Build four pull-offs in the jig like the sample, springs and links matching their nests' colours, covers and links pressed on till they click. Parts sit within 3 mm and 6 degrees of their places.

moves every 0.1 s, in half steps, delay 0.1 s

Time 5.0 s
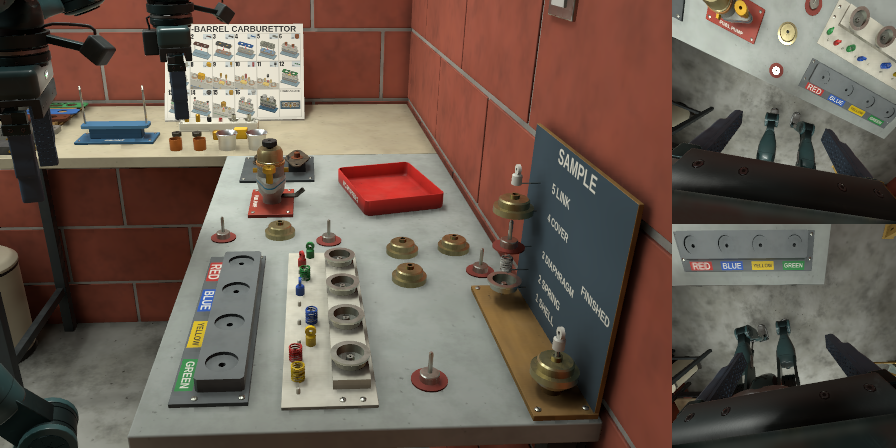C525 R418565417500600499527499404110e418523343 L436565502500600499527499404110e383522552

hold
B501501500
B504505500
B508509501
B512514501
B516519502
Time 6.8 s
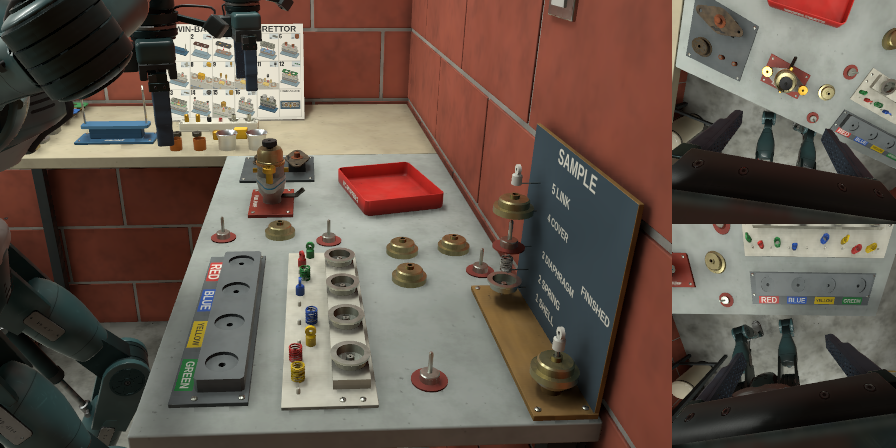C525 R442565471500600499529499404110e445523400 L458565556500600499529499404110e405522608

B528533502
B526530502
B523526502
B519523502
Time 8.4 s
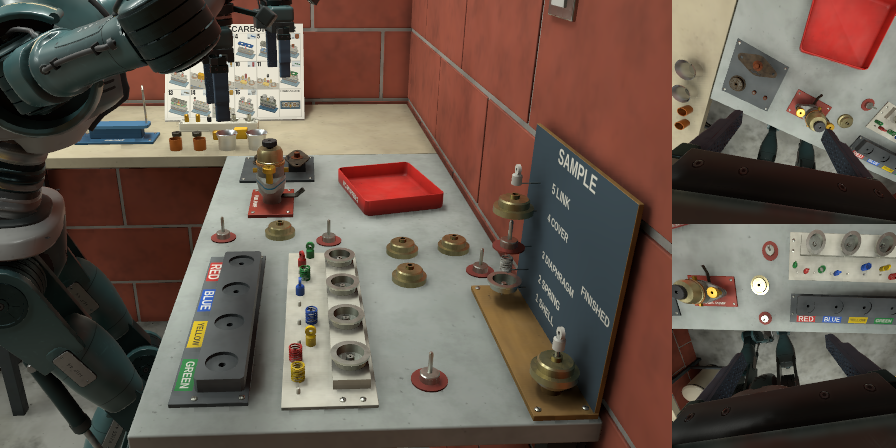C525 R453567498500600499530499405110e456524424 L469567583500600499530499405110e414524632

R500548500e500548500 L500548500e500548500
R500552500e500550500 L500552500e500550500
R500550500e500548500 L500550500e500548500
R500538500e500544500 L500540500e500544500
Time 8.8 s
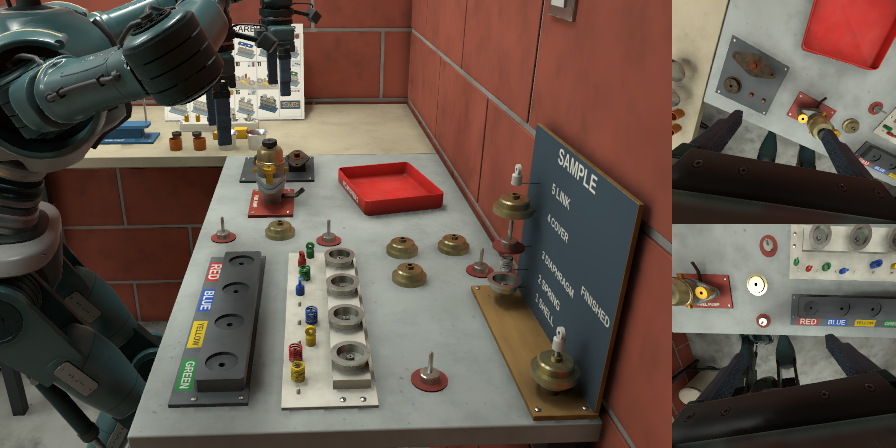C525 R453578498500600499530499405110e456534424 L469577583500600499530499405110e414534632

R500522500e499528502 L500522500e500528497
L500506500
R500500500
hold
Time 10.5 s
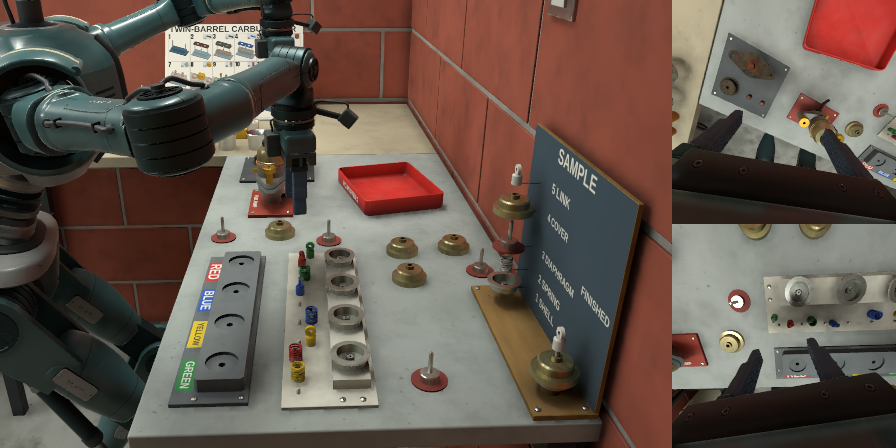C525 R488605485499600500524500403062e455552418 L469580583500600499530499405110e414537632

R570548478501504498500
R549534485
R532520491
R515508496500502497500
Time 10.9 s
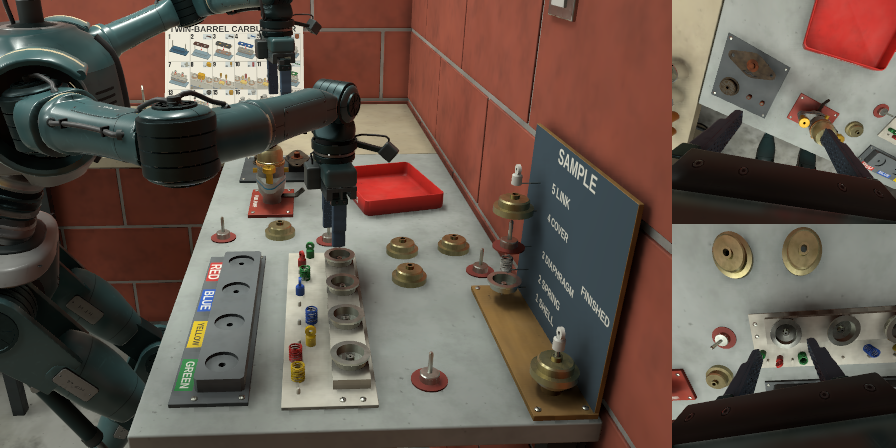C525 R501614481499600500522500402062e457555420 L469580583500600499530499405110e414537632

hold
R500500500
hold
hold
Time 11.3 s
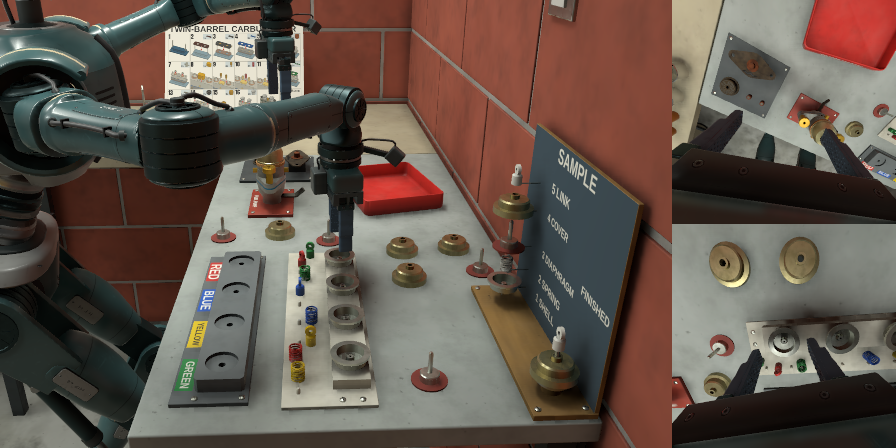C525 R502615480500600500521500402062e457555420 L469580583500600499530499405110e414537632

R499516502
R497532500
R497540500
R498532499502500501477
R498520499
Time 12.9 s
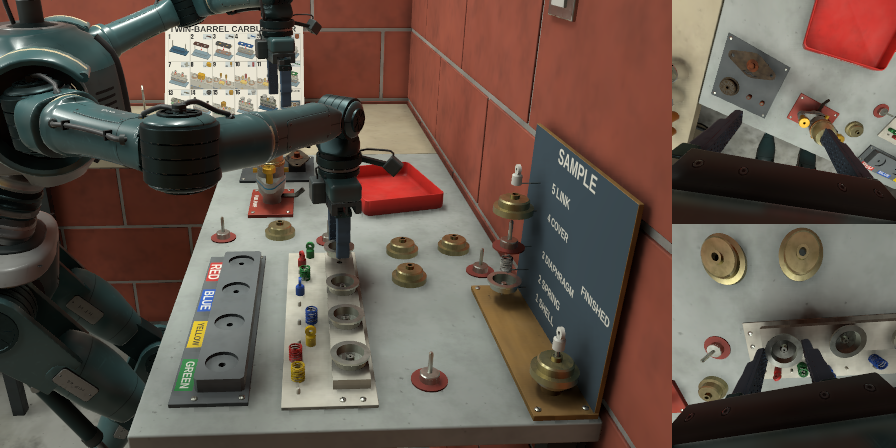C525 R500615480500600500521500402048e456555419 L469580583500600499530499405110e414537632

R430478500e475486473
R408500498
R401512498
R408522498
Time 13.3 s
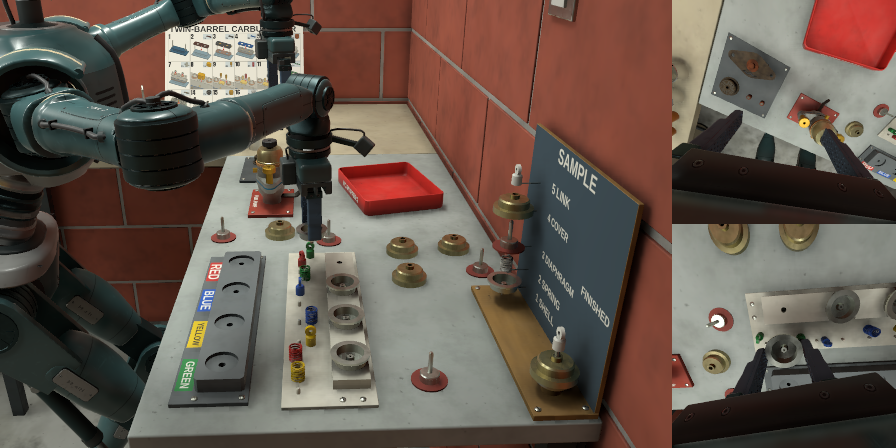C525 R485611480501600500521500402048e449554412 L469580584500600499530499405110e414537632

R423524499
R444520500
R466512499
R484506501
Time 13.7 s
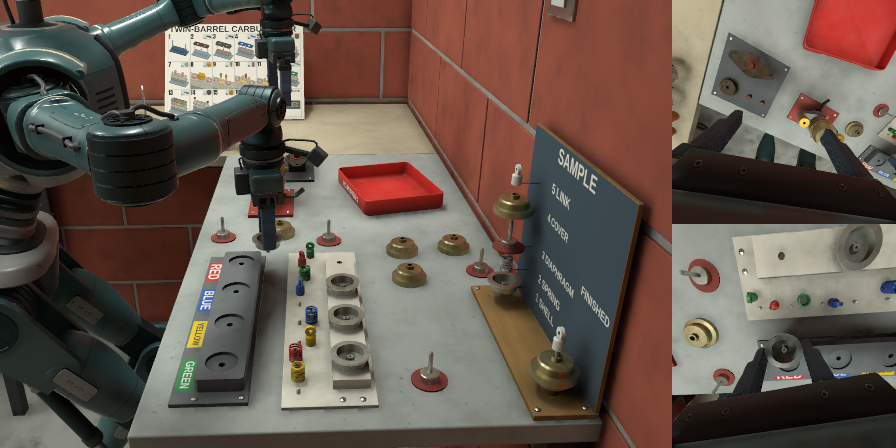C525 R470615480500600500521500402048e446556409 L469580583500600499530499405110e414537632

R496502499
R500500500
hold
hold
R485500496
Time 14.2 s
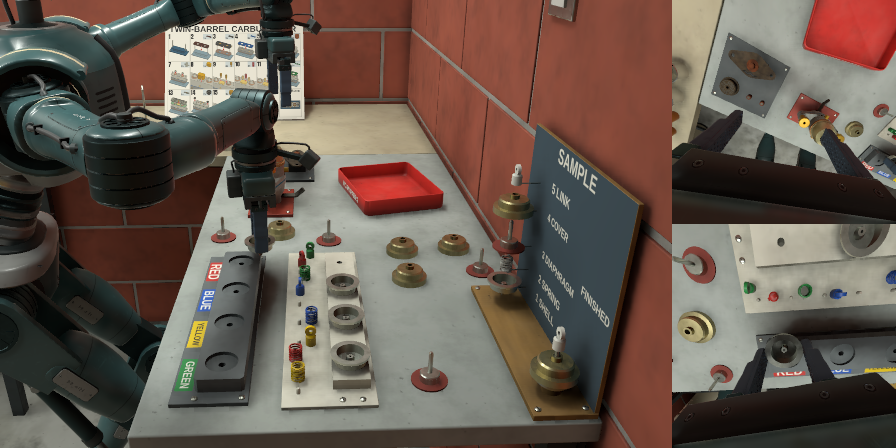C525 R469616480500600500521500402048e446556409 L469580583500600499530499405110e414537632

R470502493
R464504491
R470508493
R478510496499500502500
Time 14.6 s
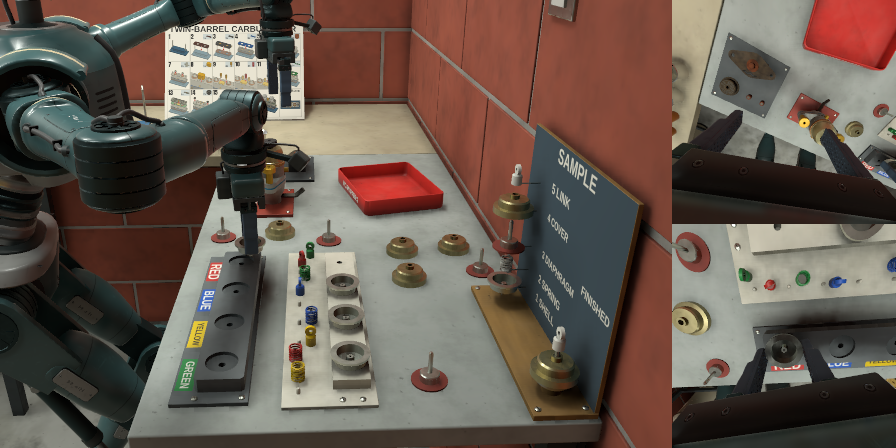C525 R464616479500600501521500402048e443557406 L469580583500600499530499405110e414537632

R487512498
R496516499
R500518500
R500518500
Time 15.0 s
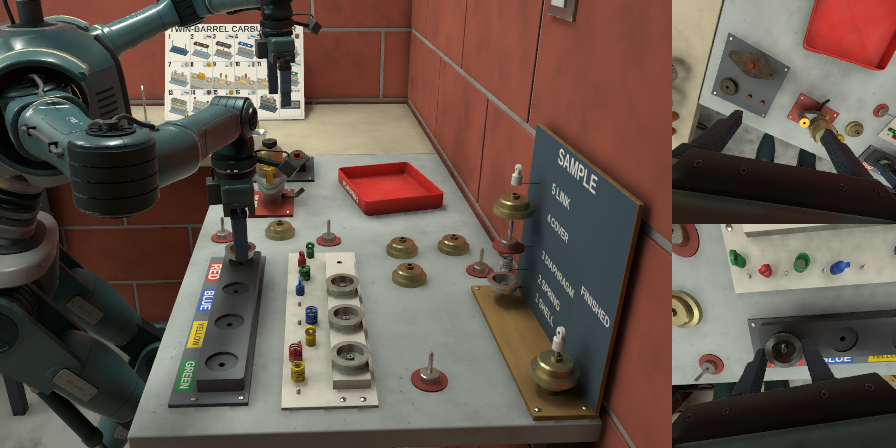C525 R461619479500600500521500402048e442558406 L469580583500600499530499405110e414537632

R500516500
hold
hold
hold
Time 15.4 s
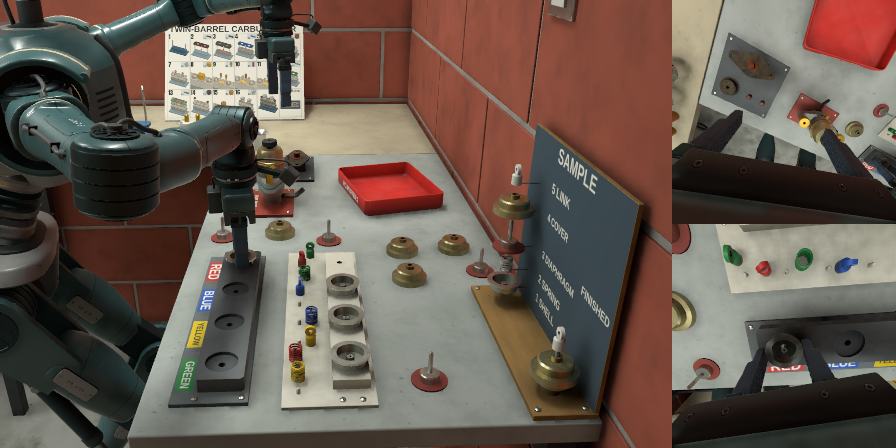C525 R461622479500600500521500402048e443559406 L469580584500600499530499405110e414537632

R500500500500500500512
hold
hold
hold
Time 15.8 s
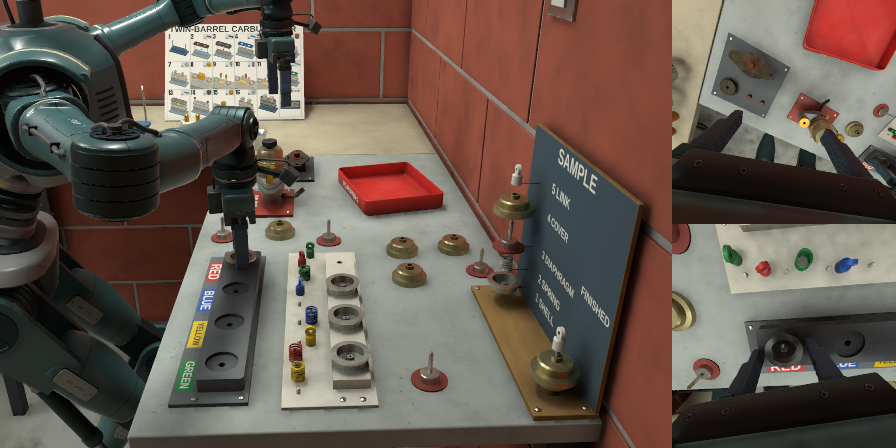C525 R461622479500600500521500402060e442559406 L469580583500600499530499405110e414537632

R500498500
R500486500
R504474498500500500503
R516472492500502500500
R531476486500506500500
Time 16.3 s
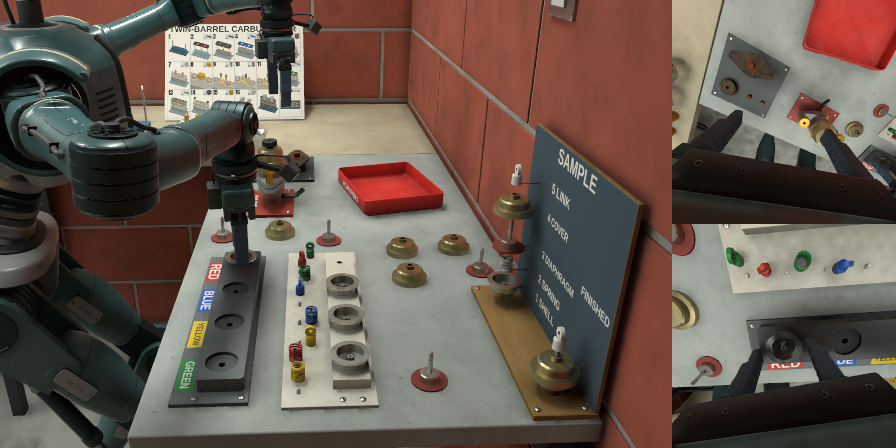C525 R462618478500600500521500402063e442558406 L469580583500600499530499405110e414537632

R556486472500508500500
R576494462500508500500
R588500457500510500500
R591500456498510499500e505496504
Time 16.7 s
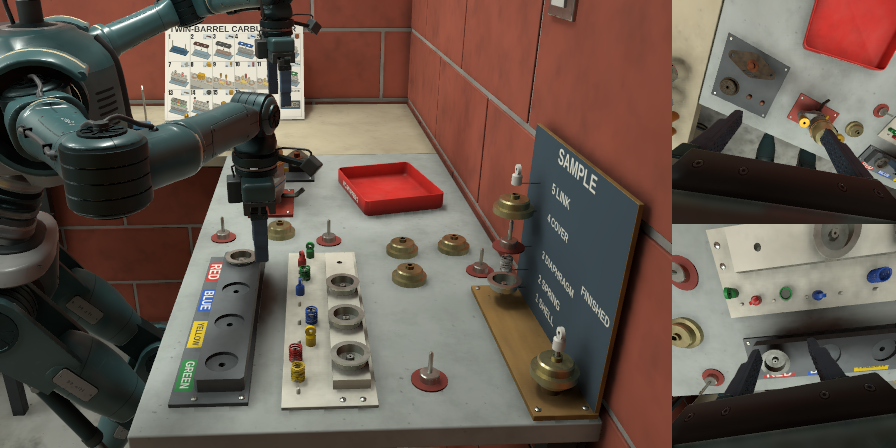C525 R474616472499600500516500401063e441558405 L469580583500600499530499405110e414537632

R592500455500510497500e510494507
R591500456500510497500e513494510
R582502462500510500500e518496513
R570502468500508500500
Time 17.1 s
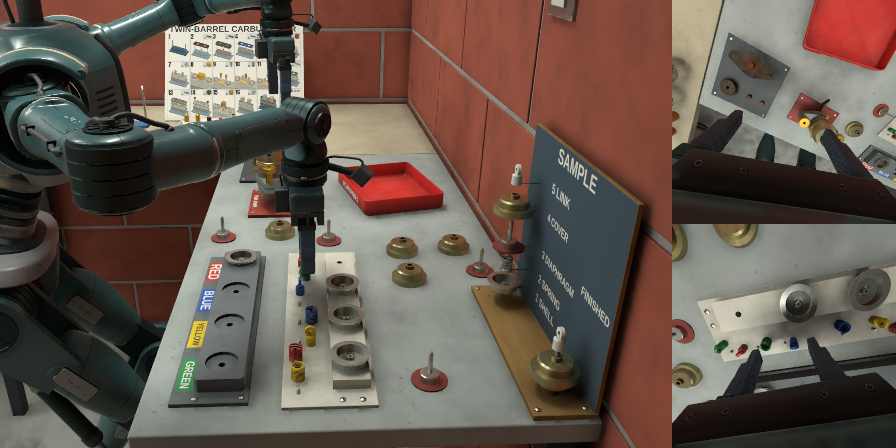C525 R493616462500600500508500400063e444557407 L469580583500600499530499405110e414537632

R549500479
R529500485500504497500
R513500492
hold
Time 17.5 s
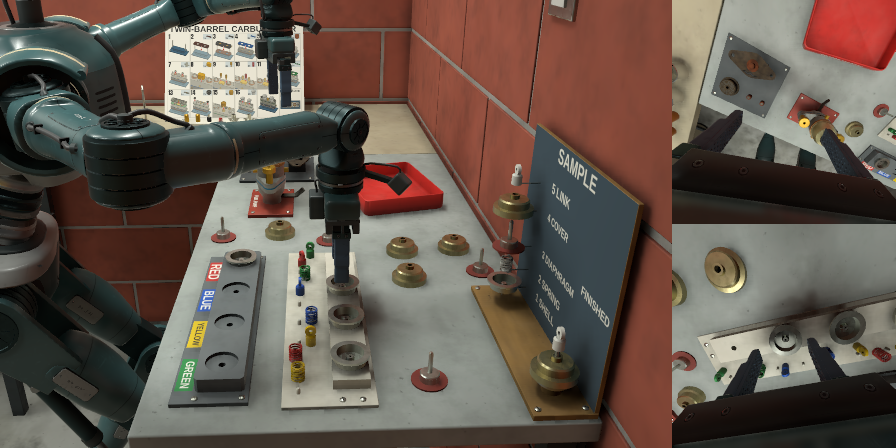C525 R502616458500600500504500400063e446557409 L469580584500600499530499405110e414537632

hold
R499500502
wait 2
R500514500
R499526502
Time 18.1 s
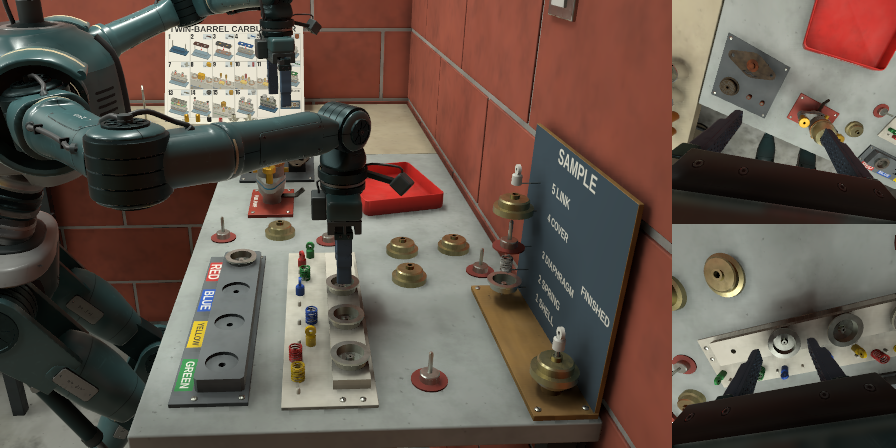C525 R502616458500600500504500400063e446557409 L469580583500600499530499405110e414537632

R497532500
R499526502500500500476
R500516500
hold
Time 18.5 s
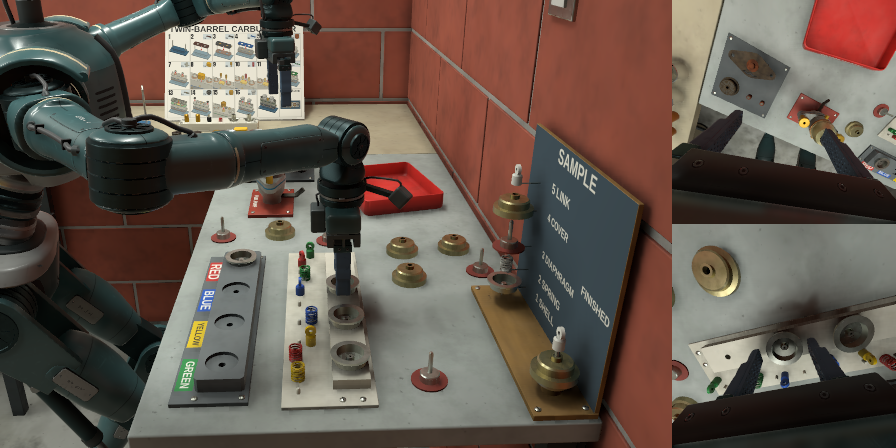C525 R502622458500600500504500400054e446558409 L469580583500600499530499405110e414537632

R500502500
hold
hold
R500486500
R498470499
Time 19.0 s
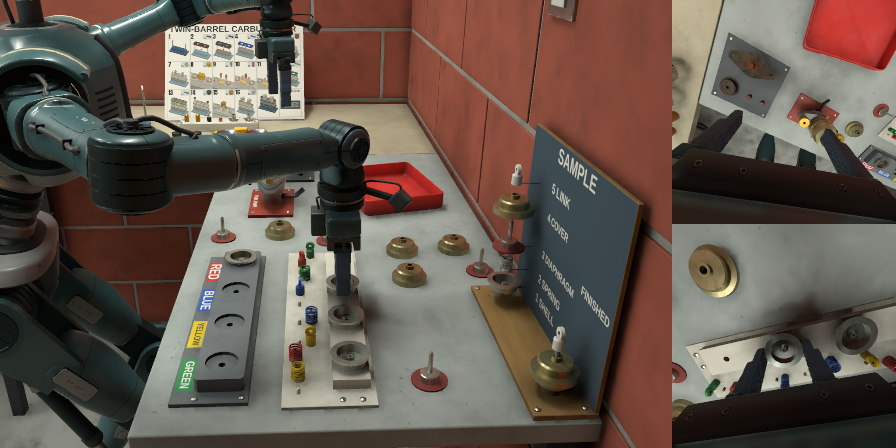C525 R502622458500600500504500400049e446558409 L469580583500600499530499405110e414537632

R493450500
R481442498
R455454496
R429476494
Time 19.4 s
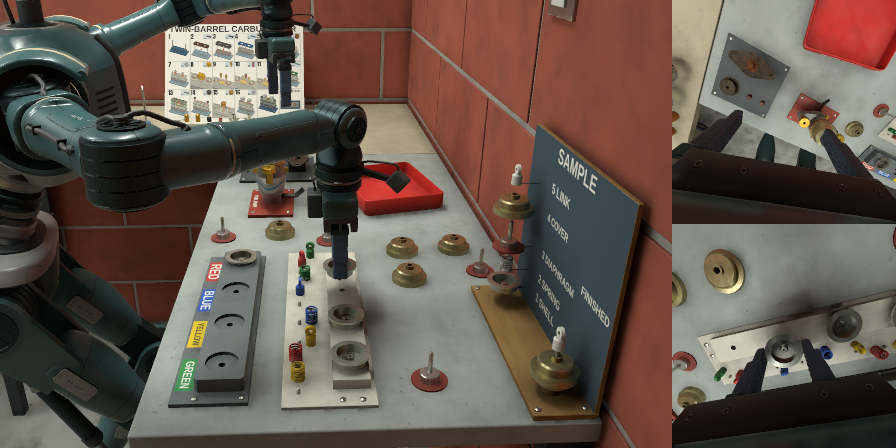C525 R500612458501600500504500400049e443556406 L469580584500600499530499405110e414537632

R409500494
R404512495
R408522495
R422524496
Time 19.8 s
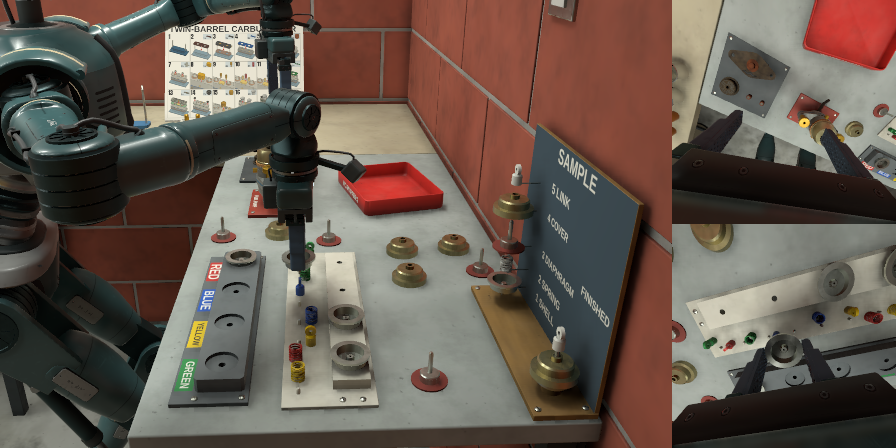C525 R481612457501600500504500400049e430559399 L469580583500600499530499405110e414537632

R447520497
R467512497
R484504498
R494502501
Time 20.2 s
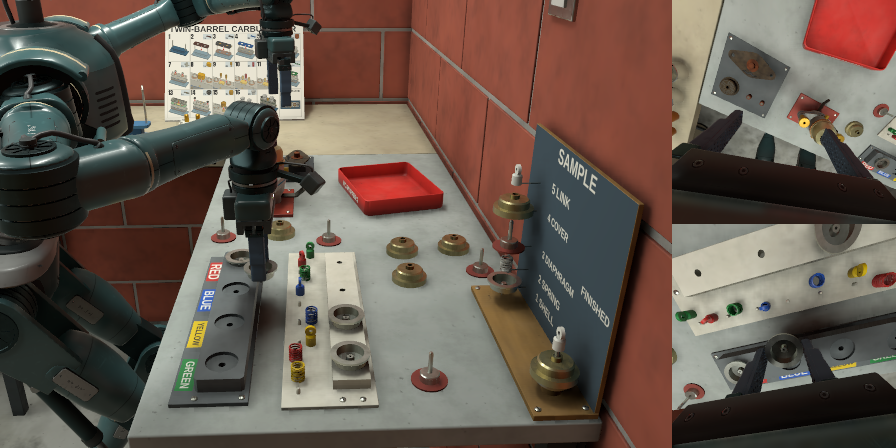C525 R471616457500600500504500400049e425560397 L469580583500600499530499405110e414537632

hold
hold
hold
R484500498
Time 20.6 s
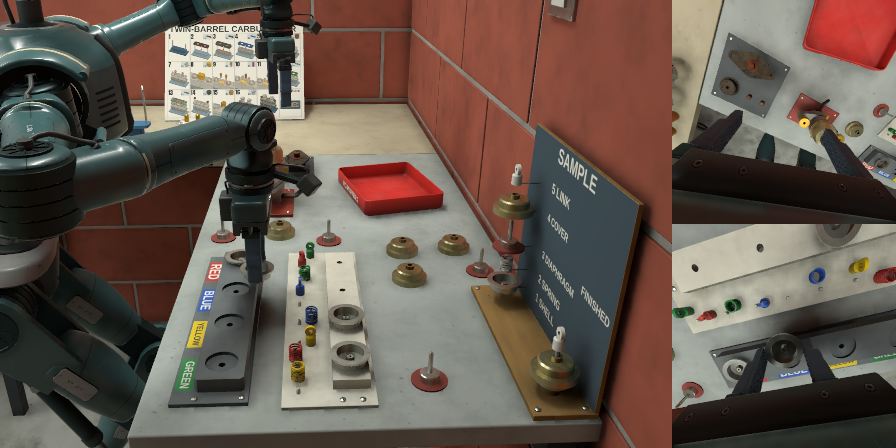C525 R471616457500600500504500400049e425560397 L469580583500600499530499405110e414537632

R467502497
R461504498
R468508499499500502500
R480510500
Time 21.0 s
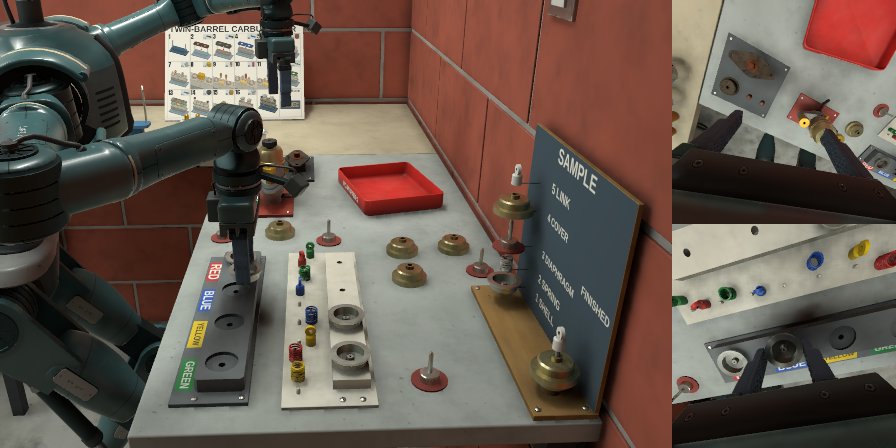C525 R465616456500600500504500400049e421560395 L469580583500600499530499405110e414537632

R488512499
R496516499
R497520500
R500518500
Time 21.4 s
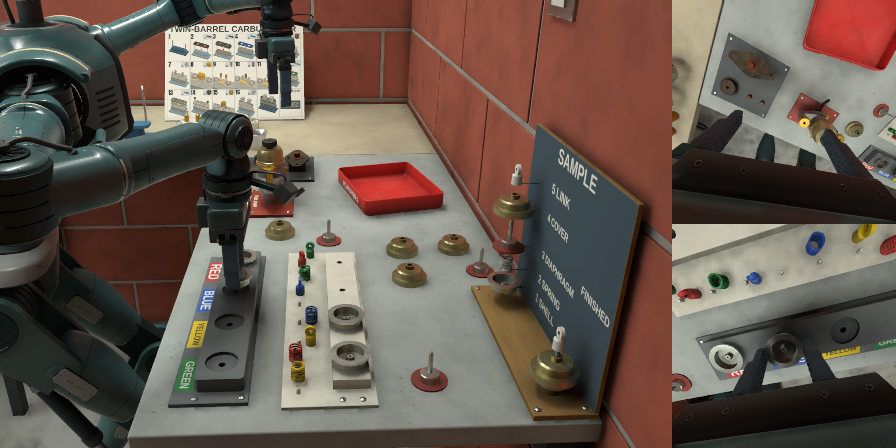C525 R462619456499600500504500400049e420560395 L469580583500600499530499405110e414537632

R500514500
R500510500
hold
hold
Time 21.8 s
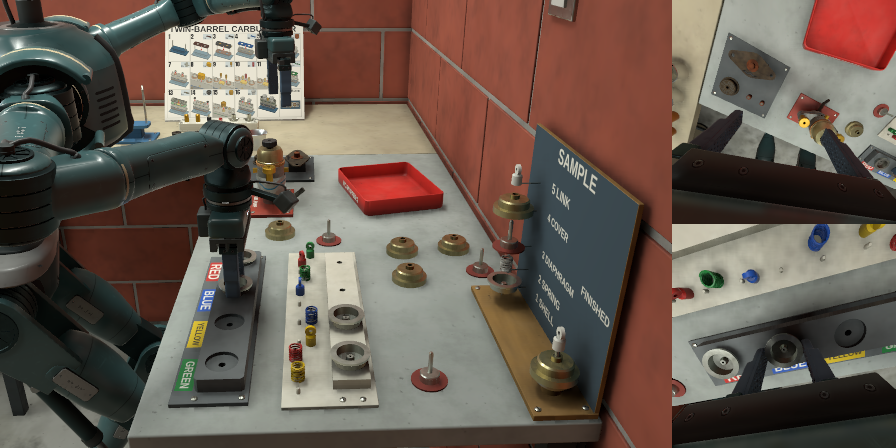C525 R462622456500600500504500400049e420560395 L469580583500600499530499405110e414537632

R500500500500500500511
hold
hold
hold
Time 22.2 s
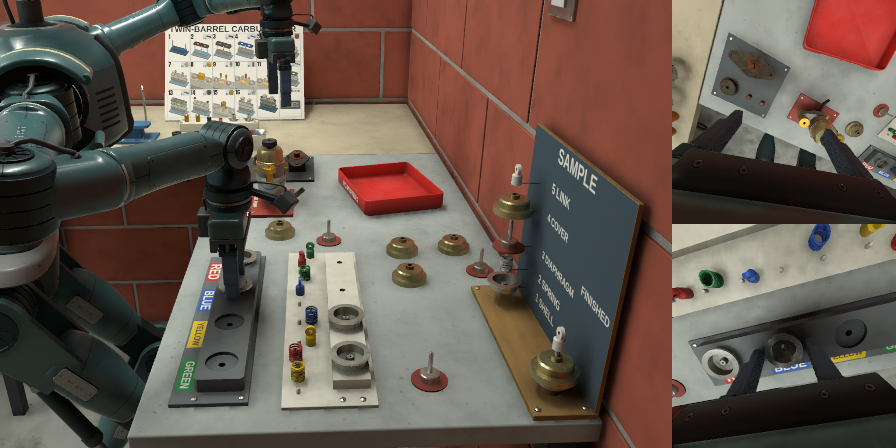C525 R462622456499600500504500400060e420560395 L469580583500600499530499405110e414537632

R500498500
R502486501
R504474498500500500503
R515470494500502500500
R532474484500506500500
